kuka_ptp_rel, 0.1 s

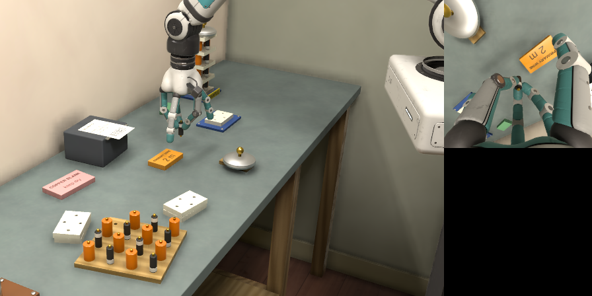R joints 25 55 83 0 41 1, 614 -255 82, 0 0 -100, 89 -45 0, 7, tips 0 -10 146, 89 -29 145, 7 10 146, -7 9 146, -89 -29 145. Torso joints 778. Camera 437 1116 673, 5 -90 -43, -100 -8 5

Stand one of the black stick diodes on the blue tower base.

PTP_REL {A1 2.15, A2 0.77, A3 -1.45, A4 0.00, A5 0.68, A6 -2.15}
GRIP(11.9)
